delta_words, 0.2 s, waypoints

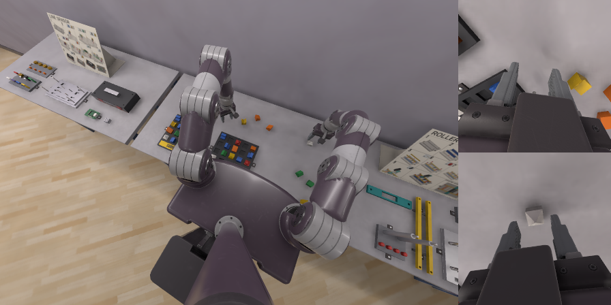R 510 826 404, 0 100 1, 93 0 -36, 48. L -15 815 544, 0 100 0, 90 0 43, 48. Base. Camera 887, 0 93 36, 100 0 0

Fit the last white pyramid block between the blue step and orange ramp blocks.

R left 1 down 15 near 3 L right 0 B500500500
